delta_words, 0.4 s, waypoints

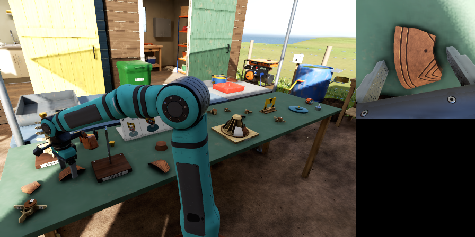R -459 573 682, 0 100 0, -82 0 58, 87. Base. Camera 599, 1 41 91, 100 -3 0

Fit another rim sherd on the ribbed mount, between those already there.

R down 9 tipaway 0 B500500500
